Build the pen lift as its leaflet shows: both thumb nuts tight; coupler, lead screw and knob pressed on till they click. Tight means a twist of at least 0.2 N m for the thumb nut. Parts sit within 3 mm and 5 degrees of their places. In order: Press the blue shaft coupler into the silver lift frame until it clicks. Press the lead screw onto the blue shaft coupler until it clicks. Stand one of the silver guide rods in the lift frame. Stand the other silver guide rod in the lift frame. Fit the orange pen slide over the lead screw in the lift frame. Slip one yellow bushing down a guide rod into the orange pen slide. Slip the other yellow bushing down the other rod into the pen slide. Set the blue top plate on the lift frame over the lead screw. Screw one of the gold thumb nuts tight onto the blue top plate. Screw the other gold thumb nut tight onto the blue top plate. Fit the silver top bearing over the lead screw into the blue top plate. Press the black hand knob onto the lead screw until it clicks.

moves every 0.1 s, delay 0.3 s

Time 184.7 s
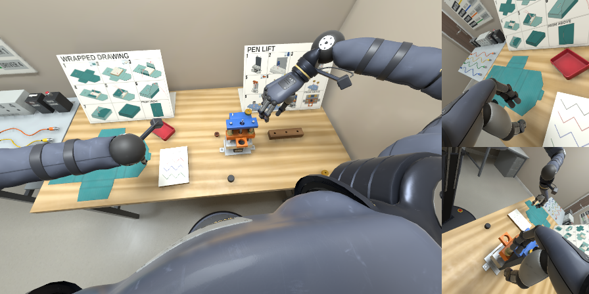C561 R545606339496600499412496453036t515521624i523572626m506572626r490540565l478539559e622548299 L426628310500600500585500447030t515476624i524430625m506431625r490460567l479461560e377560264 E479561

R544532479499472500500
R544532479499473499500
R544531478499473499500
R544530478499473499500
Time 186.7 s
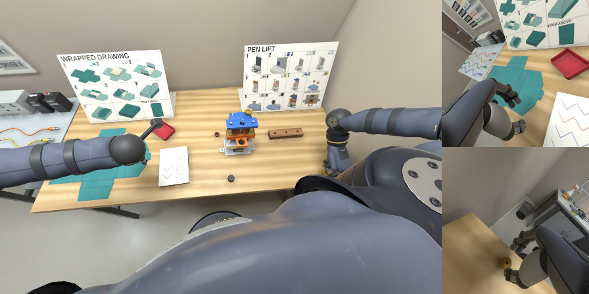C560 R609652308502600493527493404036t515521624i523572626m506572626r490540566l479540559e627552287 L426628310500600501585500447030t515476624i524430625m506431625r490460567l479461560e377560264 E479561

hold
hold
Rt500504500i500495500m500495500
Rt500505500i500494500m500494500
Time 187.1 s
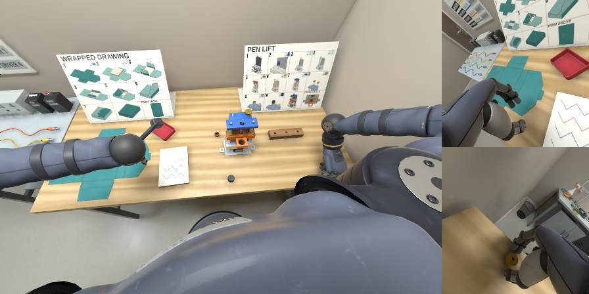C561 R609657308502600493527493404036t515521624i523572626m506572626r490540566l479540559e626553291 L427628310500600500585500447030t515476624i524430625m506431625r490460567l479461560e377560263 E479561

Ri500494500m500494500
Rt500504500i500494500m500494500
Rt500504500i500494500m500494500
Rt500504500i500494500m500494500
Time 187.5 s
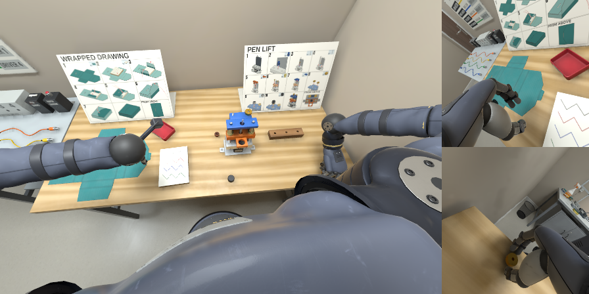C561 R609657308502600493527493404031t515523624i524569626m506570626r490540566l479540559e626553291 L427628310500600500585500447030t515476624i524430625m506431625r490460567l479461560e377560263 E479561

Rt499500500i500498499m500498499
Rt500508498i499496498m500496498r500500499
Rt501517495i499493497m499493496r500500497l500500497
Rt502523493i498490497m499490496
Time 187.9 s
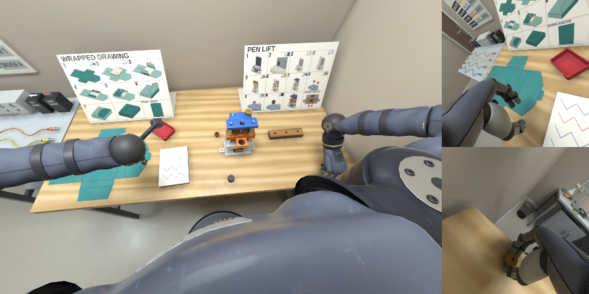C561 R609657308502600493527493404020t515527625i524562626m506562626r490540566l479540559e626553291 L427628310500600500585500447030t515476624i524430625m506431625r490460567l479461560e377560264 E479561

R499498500500499500500r500500497
R493488502500496500500i498489497m500490496r500500497l501501498
R486478505500491500500l501501498
R474473510500483500500r500500497l500501498
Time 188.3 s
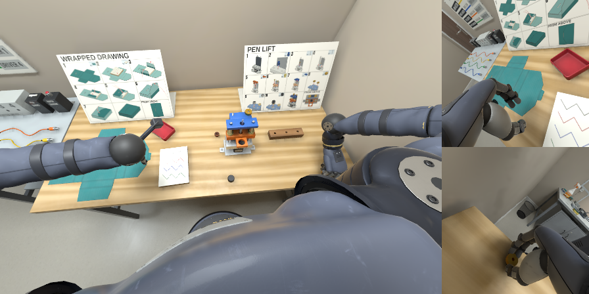C561 R609657308502600493527493404017t515529624i524561625m506561625r490540563l479540557e626553291 L426628310500600500585500447030t515476624i524430625m506431625r490460567l479461560e377560263 E479561

R464472514500476500500
R459472517500473500500r500501497l500500498
R459472517500473500500
R459472516500473500500t502521493r500501498l500501498
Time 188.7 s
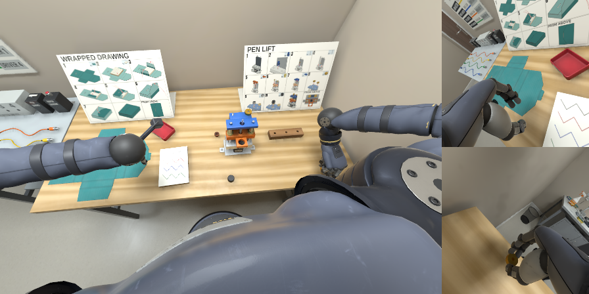C560 R602649310503600494542493409017t515529624i524561626m506561625r490540560l479541555e626552291 L426628310500600500585500447030t515476624i524430625m506431625r490460567l479461560e377560264 E479561

R459472515500473500500
R459471516500474500500
R459471516500474499500i498489496r500501499l500500499
R459472516500473500500
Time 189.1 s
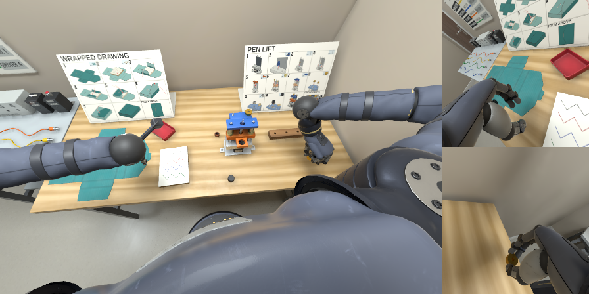C561 R584636317505600496575494434017t515529624i524561626m506561625r490541557l478541552e620552302 L427628310500600500585500447030t515476624i524430625m506431625r490460567l479461560e377560263 E479561

R459472516500473500500e468484532 Le500499500
R460472516500473500500e462472532
R460472516500473500500e462468527
R459472516500474500500e462467522
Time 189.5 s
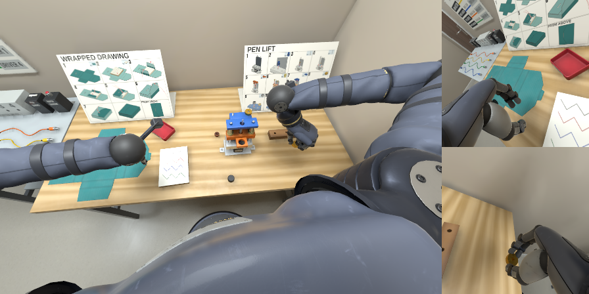C561 R566623325506600498595493470017t515529624i523561626m506561625r490542556l478542551e609551316 L427628310500600500585500447030t515476624i524430625m506431625r490460567l479461560e377560263 E479561

R459473516499474500500e462465517
R460477516500473500500e465469512
R460482516500473501500e467472507
R459487516500473500500e467476506
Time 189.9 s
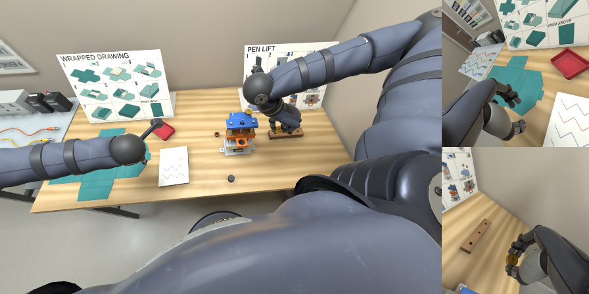C561 R548610332507600501599493511017t515529624i523561626m506561625r490542556l478542551e592537329 L427628310500600500585500447030t515476624i524430625m506431625r490460567l479461560e377560264 E479561

R459492516500473500500e470483505
R459496517500473501500e475490504
R461499516500475501500
R469504512501480501500
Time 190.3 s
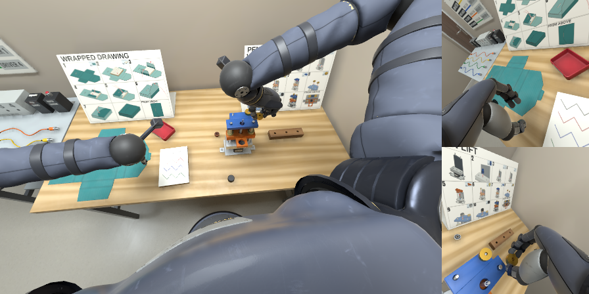C561 R530602340506600503586493551017t515529624i523561626m506561625r490542556l478542551e576524333 L427628310500600500585500447030t515476624i524430625m506431625r490460567l479461560e377560264 E479561

R480509508501486501500
R490507504500493501500
hold
hold
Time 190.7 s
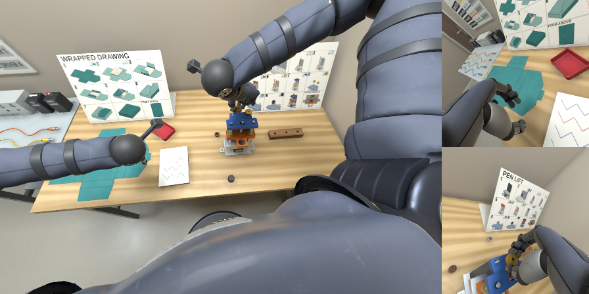C561 R514602346505600505564493577017t515529624i523561626m506561625r490542556l478542551e566522335 L427628310500600500585500447030t515476624i524430625m506431625r490460567l479461560e377560264 E479561

R501500500
hold
R501501501500500501500
R502502501499500502500
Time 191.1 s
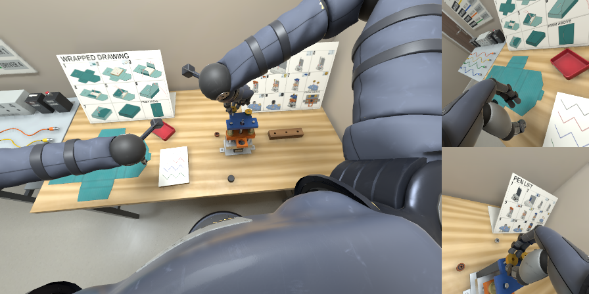C561 R510604347504600505556493582017t515529624i523561626m506561625r490542556l478542551e565523336 L427628310500600500585500447030t515476624i524430625m506431625r490460567l479461560e377560264 E479561

R502504501499500502500
R501506500
R500509500
R499510500
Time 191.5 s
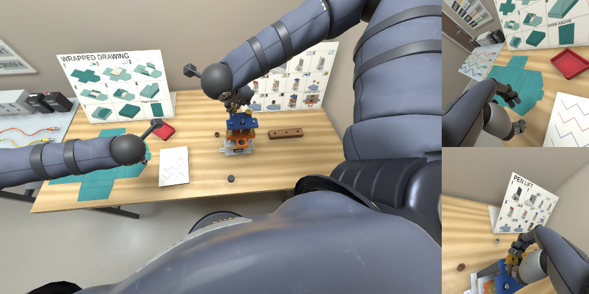C561 R511604348502600505557495582017t515529624i523561626m506561625r490542556l478542551e566523335 L427628310500600500585500447030t515476624i524430625m506431625r490460567l479461560e377560264 E479561

R500506500
hold
hold
R500501500500516500500
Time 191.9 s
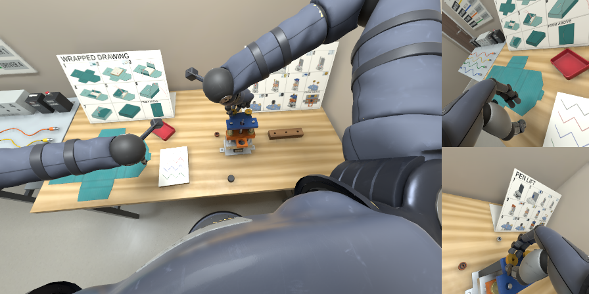C561 R510608348501600504557496582017t515529624i523561626m506561625r490542556l478542551e566525336 L427628310500600500585500447030t515476624i524430625m506431625r490460567l479461560e377560264 E479561

R500501500500533500500
R500501501500544500500e477510506
R500501500499552500500e474502503
R500501500499556500500e477501502
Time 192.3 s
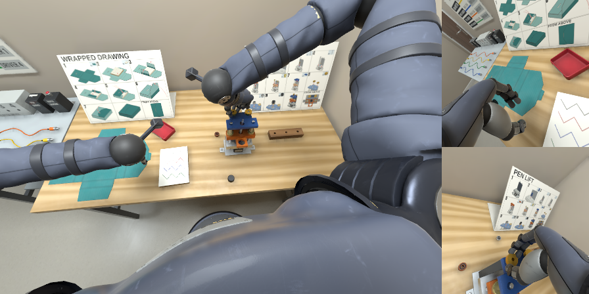C560 R510608348501600505565496576017t515529624i523561625m506561625r490542556l478542551e564526337 L426628310500600501585500447030t515476624i524430625m506431625r490460567l479461560e377560264 E479561

R500501500500556500500
R500500500500556500500e497511503
R500500500500556500500
R500501500500556500500
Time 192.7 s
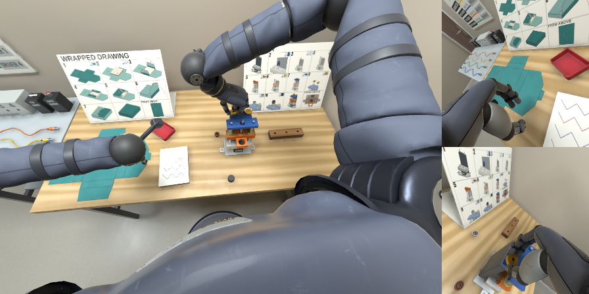C561 R511608348504600502599496511017t515529624i523560625m506561625r490542556l478542551e554528339 L427628310500600500585500447030t515476624i524430625m506431625r490460567l479461560e377560264 E479561

R500501501500556501500
R500500501500555501500
R501500501500555501500
R501501501500556501500
